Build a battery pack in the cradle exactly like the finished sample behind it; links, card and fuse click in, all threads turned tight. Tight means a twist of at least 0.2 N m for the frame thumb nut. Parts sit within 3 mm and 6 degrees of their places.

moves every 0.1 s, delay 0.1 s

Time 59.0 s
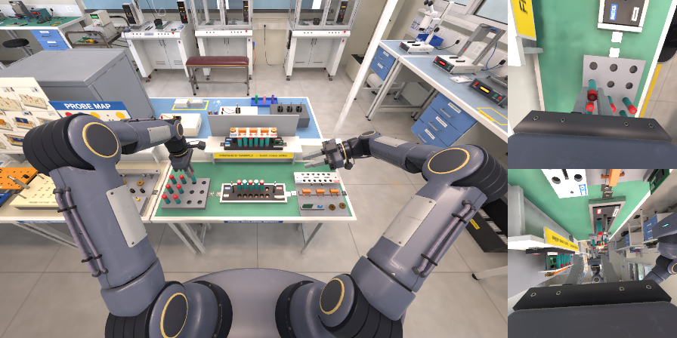C551 R545635370409542500500500400032e596570303 L430653370508600500501500400017e423553302 E500550

R460491481500500507500 L522470483500500472500
R452489478500500509500 L526478479500500469500
R447488476500500510500 L529482476500500467500
R448488476500500510500 L529483475500501467500
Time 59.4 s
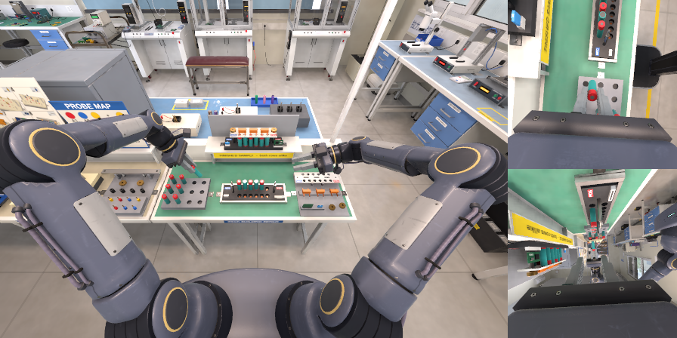C551 R531632364406534499500500400032e595567301 L438640364543590501501500400017e413551294 E500550

R447487475500500510500e494496501 L530481475500501466500
R449488476500500510500 L528481475499500467500
R448488475500500510500 L528480474499500466500
R449488476500500510500 L527480474500500467500e477514497
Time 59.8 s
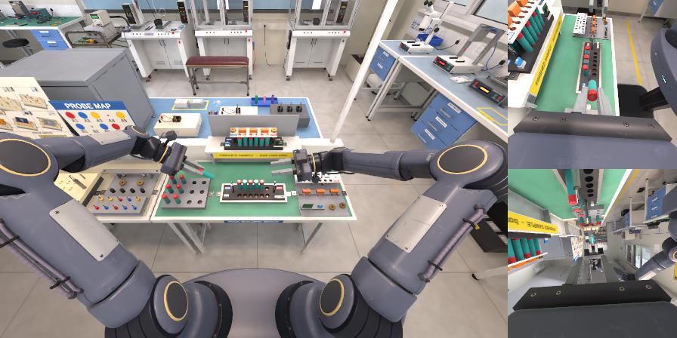C551 R507627353402518499501499400032e594566302 L452631353582557500501500400017e403553288 E500550

R448488475500500510500 L527480474500500467500
R450488476500500510500 L524480476500500468500
R457490479500500508500 L521483479500500472500
R467492484500500506500 L516486483500500478500
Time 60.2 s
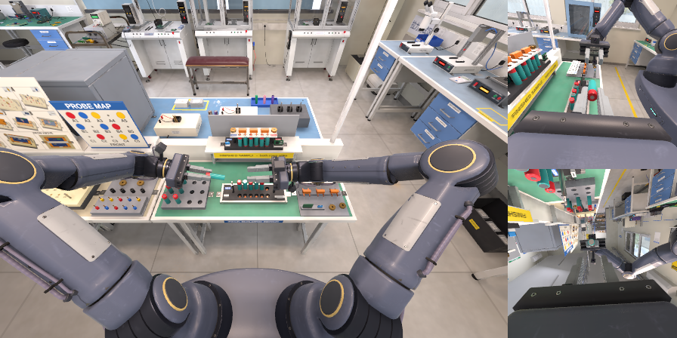C551 R486622343400504499501499400032e592571308 L462624344599515501501500400017e395560288 E500550

R483495491501500504500 L509492490500501488500
L503496495
R500499499500500500500
hold
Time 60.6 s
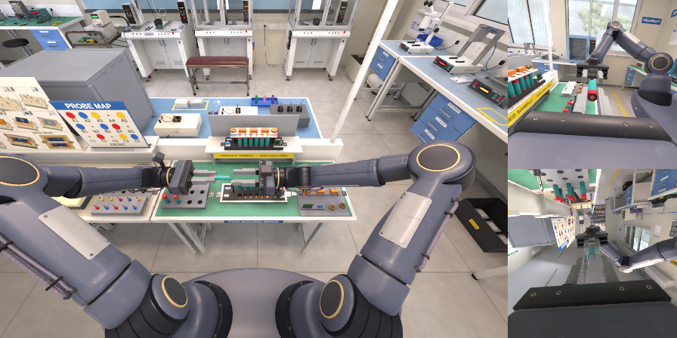C551 R479621341400500499501500400032e592573310 L465621340600500500500500400017e393563289 E500550

hold
hold
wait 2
R502500499
hold
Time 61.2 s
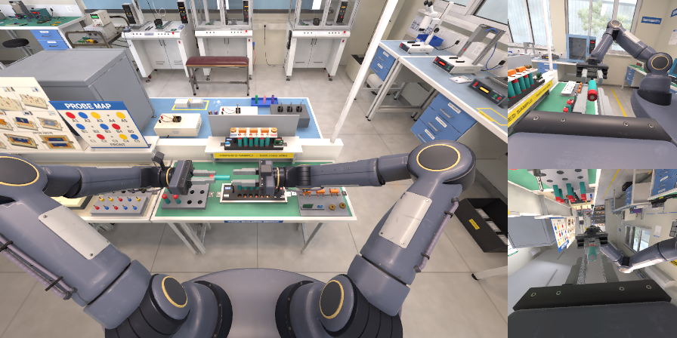C551 R479621341400500499501500400032e592573310 L465621341600500500500500400017e393563289 E500550

hold
hold
R497499499
R493499498
R487500498
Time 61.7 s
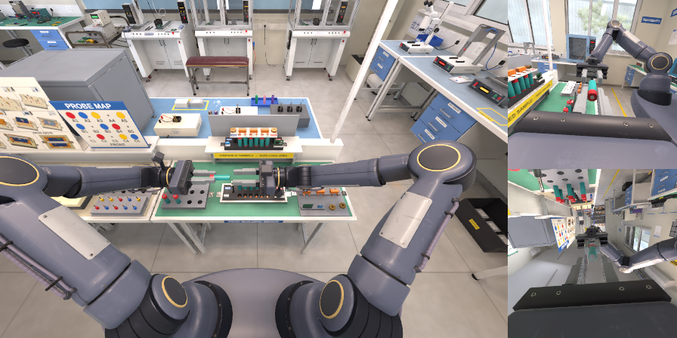C551 R479621341400500499501500400032e591573310 L465621341600500500500500400017e393562289 E500550

R485500498
R486500499
R490500499 L501499499
R495500499
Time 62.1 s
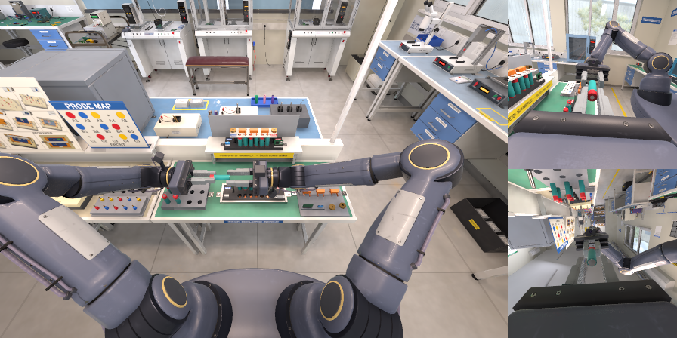C551 R473621340400500499501500400032e589575313 L465621341600500500500500400017e393562289 E500550

hold
hold
R501499499500500500468
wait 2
R500500499
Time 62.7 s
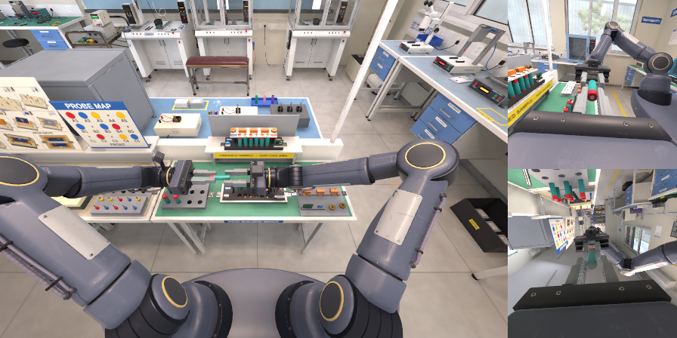C551 R472621340400500499501499400032e589575313 L465621341600500500500500400017e393562289 E500550

hold
hold
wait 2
L501499499500500499513
hold
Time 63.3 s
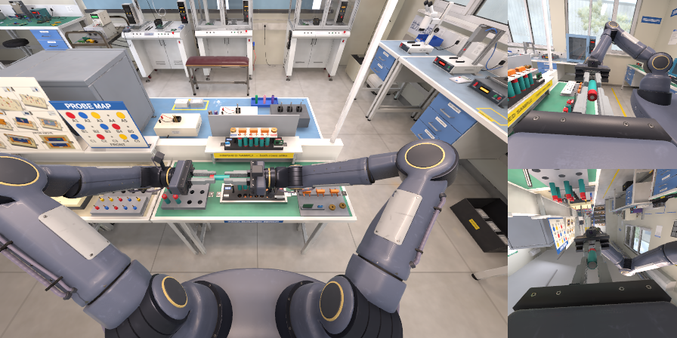C551 R472621340400500499501499400017e589575314 L465621340600501500500500400017e393563289 E500550

hold
hold
hold
hold
R509500501500500497500 L488501499500499502500
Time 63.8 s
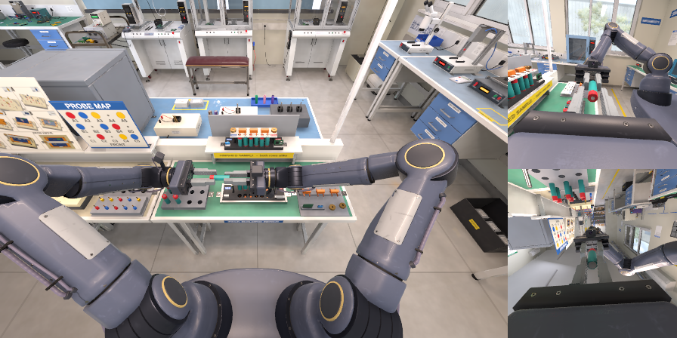C551 R472621340400500499501499400017e588575314 L465621341600500500500500400030e393563290 E500550

R518502503500500493500 L476503499500499505500
R523505508500500484500 L469508500500500513500
R523508511500500476500 L471513502500501522500
R523509515501500471500 L471517503500500528500
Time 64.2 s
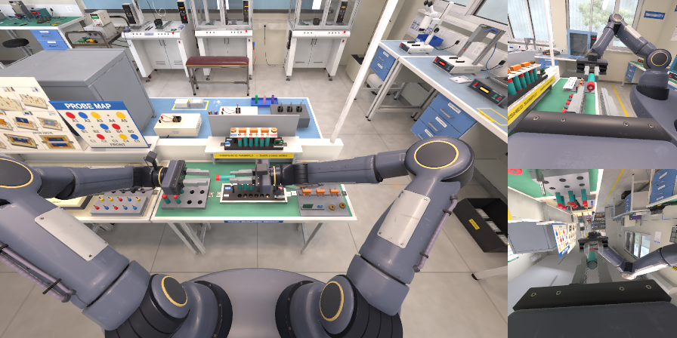C551 R479623343401516499501499400017e586563305 L456623341599512500500500400030e395559285 E500550

R523510515501500470500 L472519503500500530500
R524510516500500470500 L472520503500500532500
R525509516500500470500 L471520504501500532500
R526509516500500470500 L471519503501500531500
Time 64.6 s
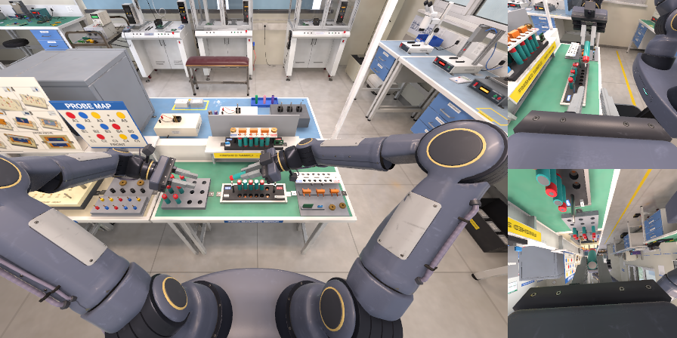C551 R487627349414550499501500400017e577552299 L445630342588547500500500400030e400552282 E500550

R527508516500500469500 L469518503500500532500
R527508515500500469500 L470517503500500532500
R527507515500500470500 L470517503500500532500
R527508515500500470500 L471518502500500532500
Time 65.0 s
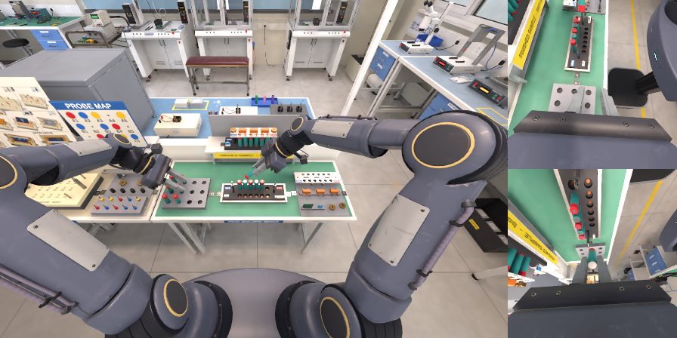C551 R500631357446584499501500400017e562545295 L431639344555584500500500400030e408546279 E500550

R525509513500500470500 L474520501500500531500
R521511510500500472500e463502508 L478524501500500528500
R516513506500500476500 L482527501500500524500
R510514503500499481500 L488527500500500519500
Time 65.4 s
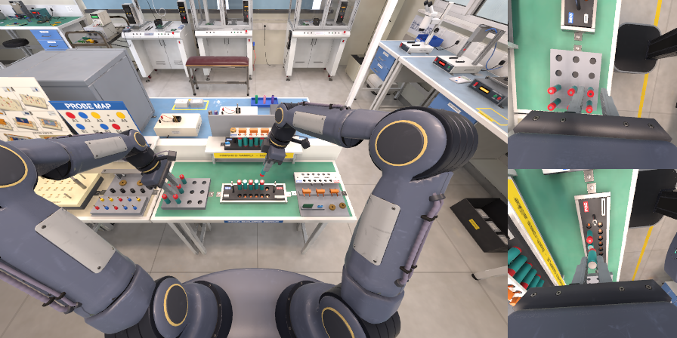C551 R508634362479598500500500400017e552545297 L422647345521598500500500400030e412544280 E500550

R506512500500499486500 L494522499501500514500
R503507499 L498513499
hold
L501499498500500501500
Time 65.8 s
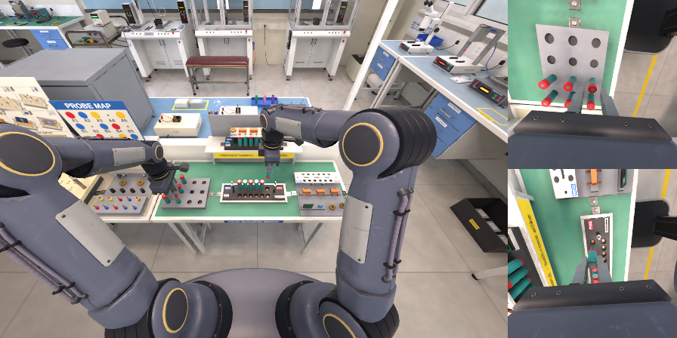C551 R511638363500600500501500400017e544546299 L418656345501600501500500400030e416545286 E500550

L501499498
hold
hold
R500510498 L501506499
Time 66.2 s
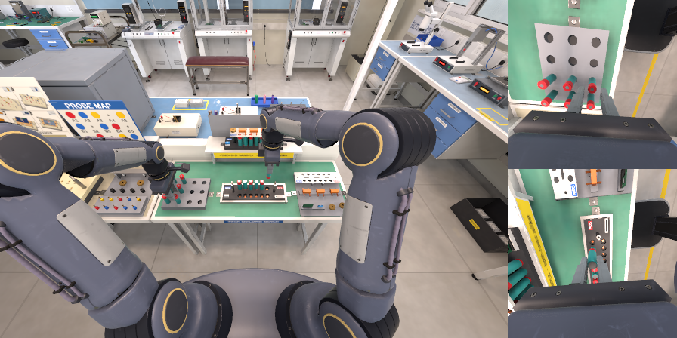C551 R511638363500600500501500400017e543546299 L418656345500600500500500400030e416545286 E500550

R500521498 L501512499
R501532498 L501516499
R501534499500501500500 L501514499
R501532498 L501509498500500500500e495505506
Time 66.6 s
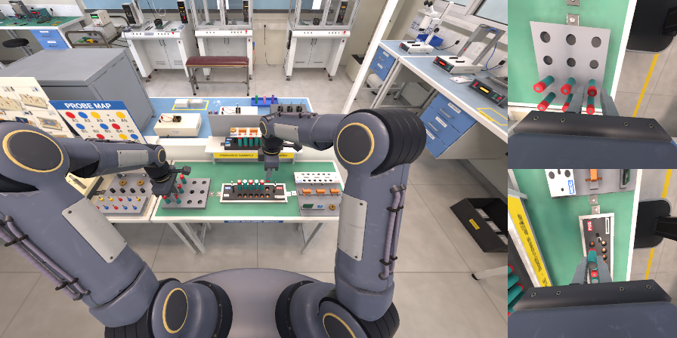C551 R511646363500600500501500400017e542548302 L418660345500600500500500400030e416547289 E500550

R500524499 Le496503502
R501517499
R501512499
R501507499
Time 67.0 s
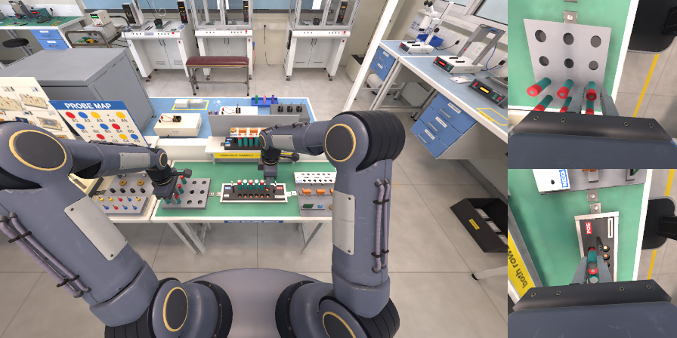C551 R511658362500600499500499400017e540552307 L418663345500600500501500400030e415548290 E500550

R500505499
hold
hold
hold
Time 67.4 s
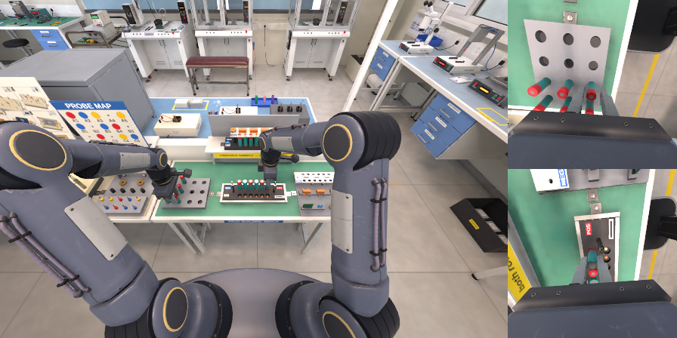C551 R511659363500600500500500400017e540552307 L418663345500600500501500400030e415548290 E500550

hold
R501498499
R500494499
R500494499
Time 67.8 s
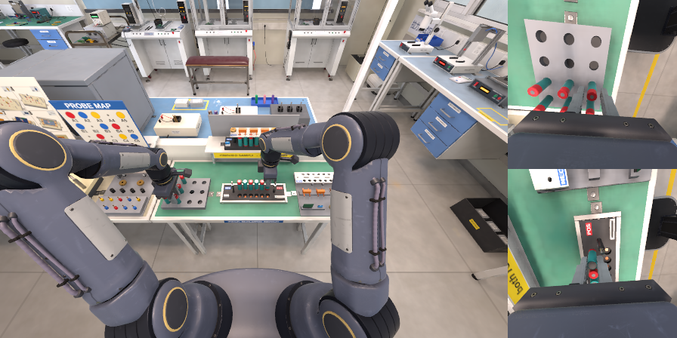C551 R511659363500600500500500400017e540552307 L418662345500600500500500400030e415548290 E500550

hold
R501500499
R501502500
R501503499
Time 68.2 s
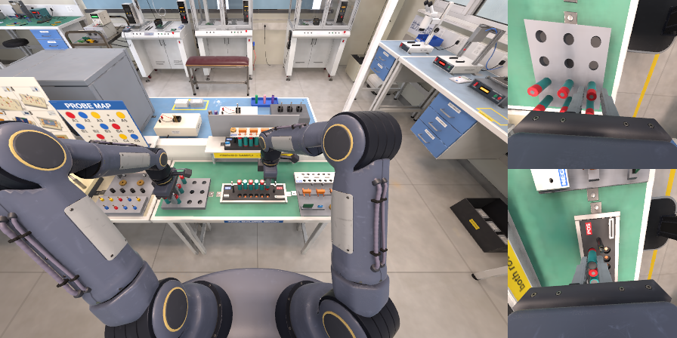C551 R511659363500600500500500400017e540552307 L418662345500600500500500400030e415548290 E500550

R500503499
hold
hold
hold
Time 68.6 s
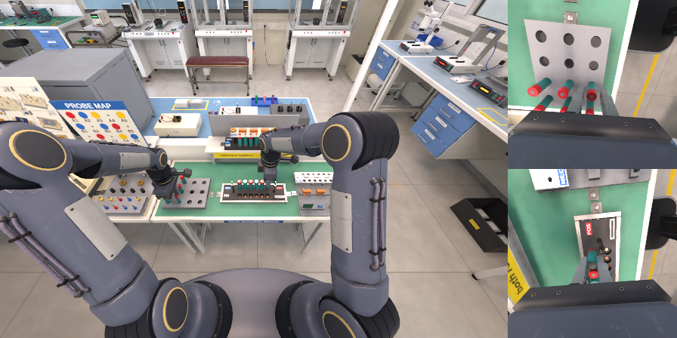C551 R511660363500600500500500400017e540553308 L418662345500600500500500400030e415548290 E500550

R501501499 L501499499500500500470
R501504499500500500510
R501503499500500500508
hold
hold
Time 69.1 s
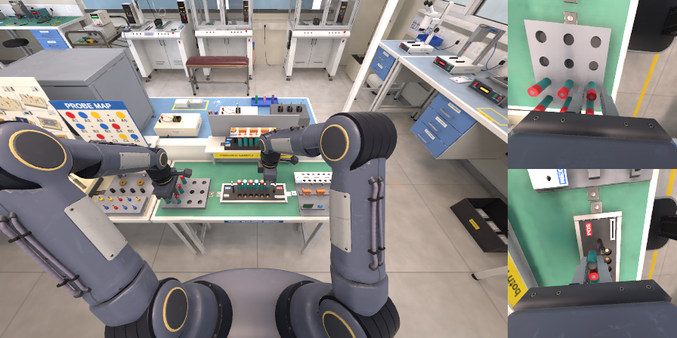C551 R511661363500600500500500400026e540553308 L418662345500600500500500400023e415548290 E500550

hold
R500500499
hold
hold
R501499499
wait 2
R501486499 L500493499
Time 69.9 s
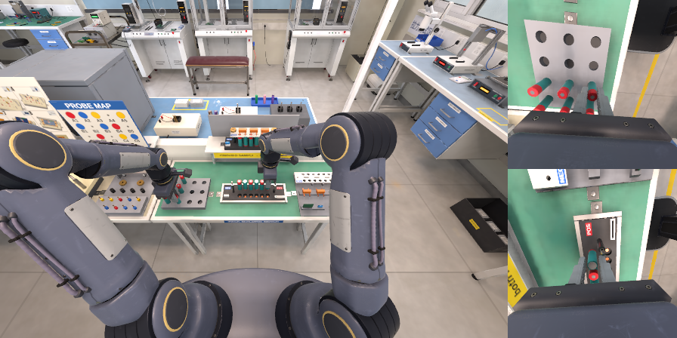C551 R511661363500600500500500400025e540553308 L418662345500600500500500400017e415548290 E500550

R502474500500500501507 L500485499
R505466501500500507500 L501473499
R508469502500500514500 L502464500
R511476504500500523500 L505455500
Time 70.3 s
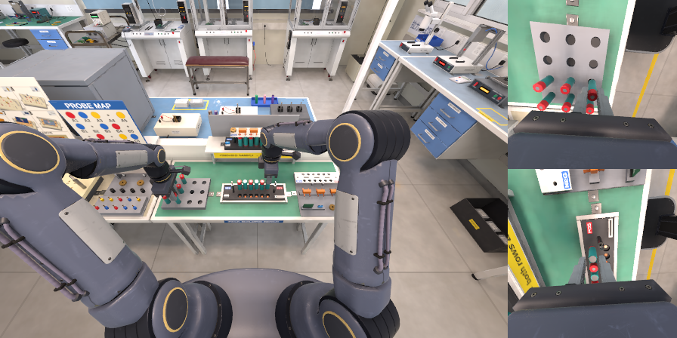C551 R512651363494600500500500400025e548549304 L419655345500600500500500400017e416544284 E500550

R512483505500500528500 L510453500
R514487506500500531500 L525462502
R514487506500500532500 L540477504
R515487507500500532500e547518502 L550490506
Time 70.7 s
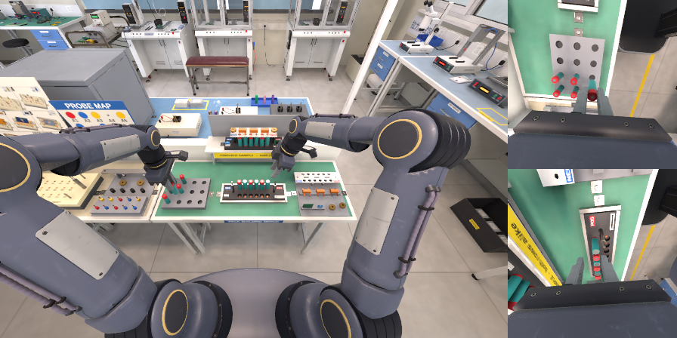C551 R517644366457590499501500400032e569552303 L425639346500600500501500400017e418541279 E500550

R516486507500500532500e543522504 L554497506
R516486506500500532500 L555500506
R517485506500500531500 L556500506
R514487505500500526500 L554500506
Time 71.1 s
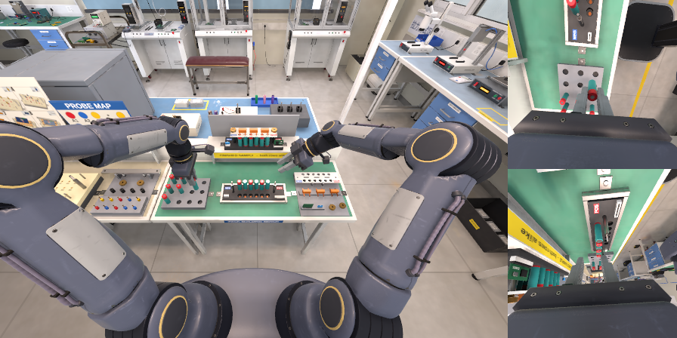C551 R523639369422563499501499400032e585562304 L447638349499600500501500400017e425541285 E500550

R510490503500500520500 L553500506
R505494501500500512500 L555500506
R501497500500500505500 L554500506e523508522
L545500505
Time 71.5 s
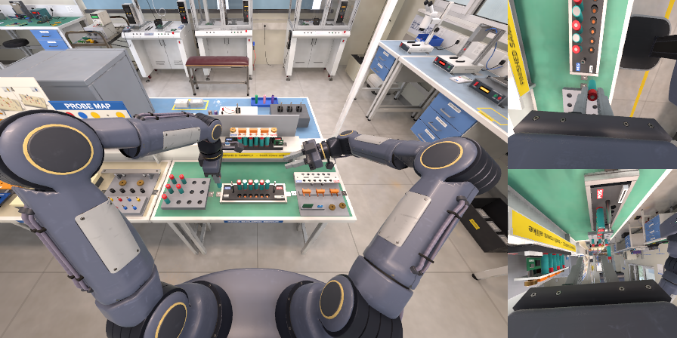C551 R527635370410543499501500400032e591567305 L466638351499600500501500400017e432543291 E500550

L533500504
L518499502
L506499500
hold
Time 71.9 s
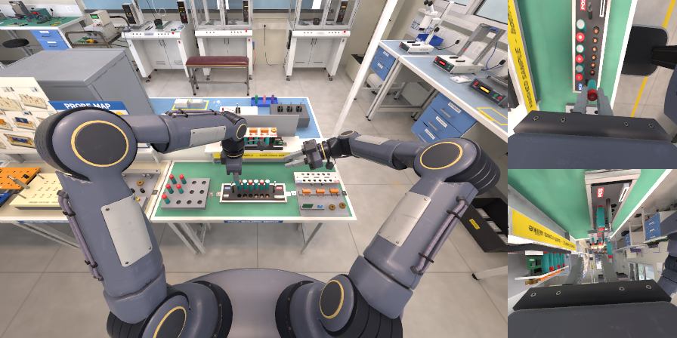C551 R526635370409542499501500400032e591568305 L481638353499600500500500400017e438545297 E500550

hold
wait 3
L498499499
hold
hold
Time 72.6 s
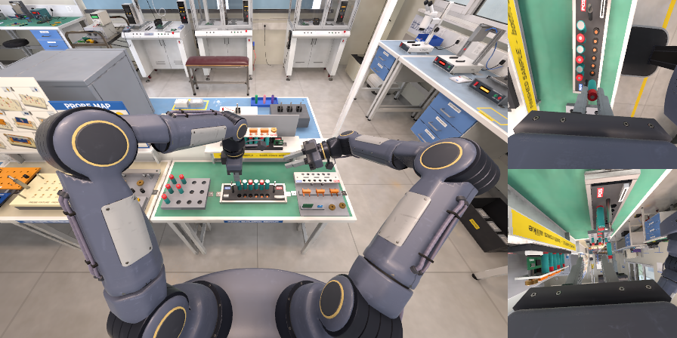C551 R527635370409542499501500400032e591568306 L481638354500600500500500400017e438545297 E500550

R499499499
hold
L500501499
L500510499
L500521498
L499531498
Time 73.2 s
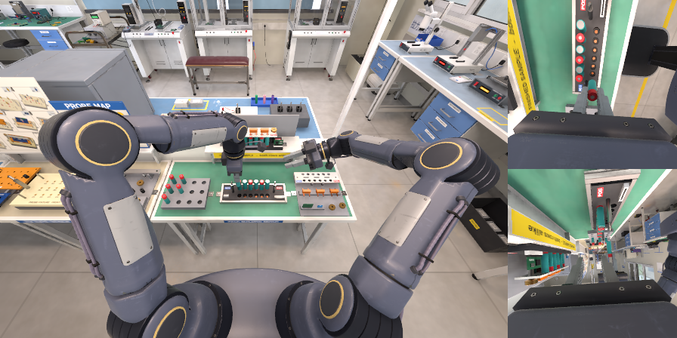C551 R526635370409542499501500400032e591568306 L481643353500600500501500400017e439546298 E500550

L499535499
L499533499
L500526499
R499499498 L500517499
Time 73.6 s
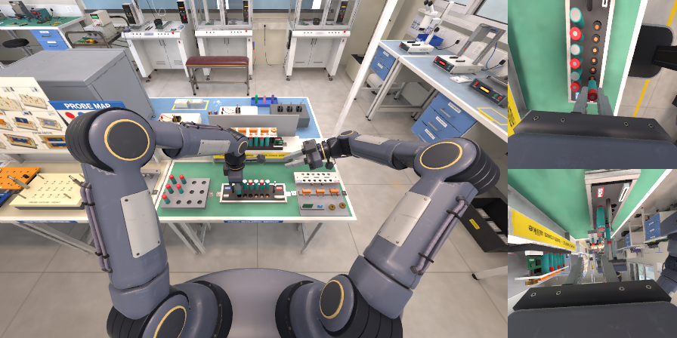C551 R526635370409542499501499400032e591568305 L481654353500600500501500400017e441549303 E500550

L499513498
L499508499
L499505499
hold
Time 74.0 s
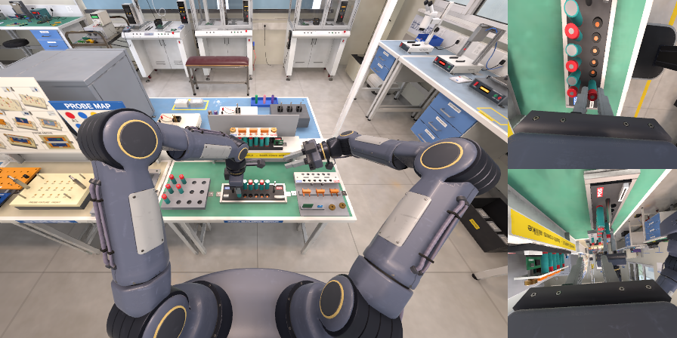C551 R526635370409542499501500400032e591568305 L481660353500600500500500400017e443551306 E500550

L500500499
hold
hold
L499501499
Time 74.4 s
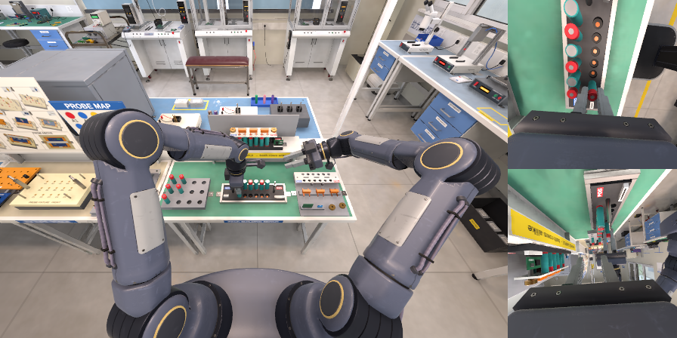C551 R526635370409542499501500400032e591568305 L481660353500600500501500400017e443551306 E500550

L499503499500500499510
L499503499500500500508
L499501499500500500500
hold
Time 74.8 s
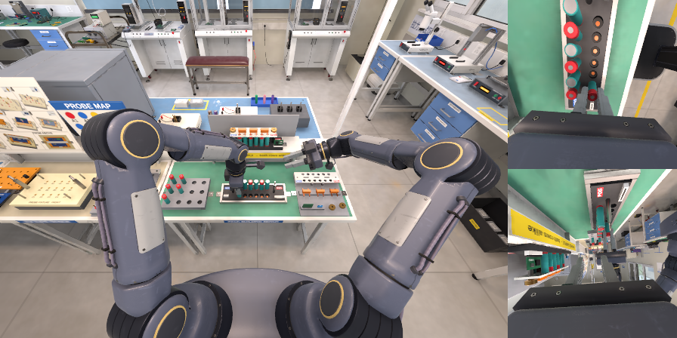C551 R526635370409542499501500400032e591568305 L481661353500600500500500400017e443552306 E500550

hold
hold
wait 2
L499486499
L496472500500500500505
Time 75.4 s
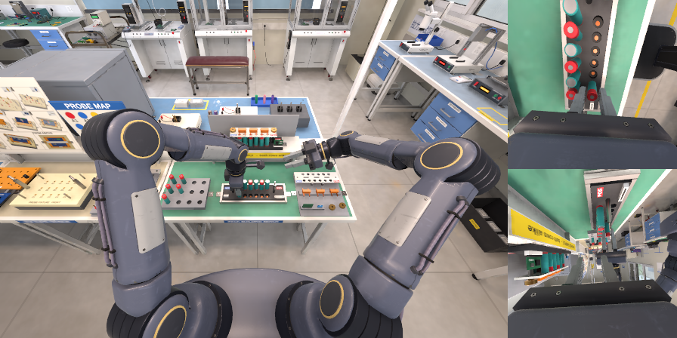C551 R526635370409542499501500400032e591568305 L481661353500600500501500400025e443551306 E500550

L483466501
L467471502e474491484
L452484504
L445495505
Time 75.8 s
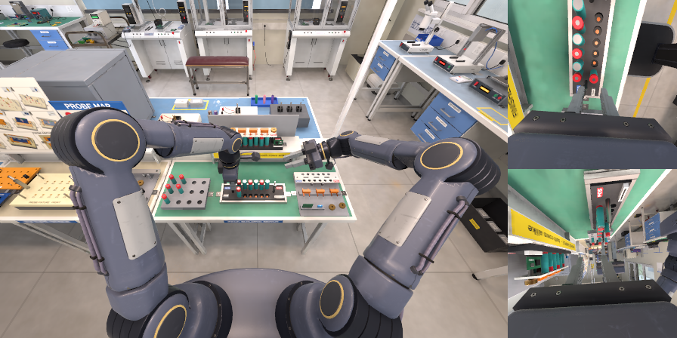C551 R526635370409542499501500400032e591568305 L472649354500600500501500400030e434547299 E500550

L440503504
L441507503
L442509502
L442510502
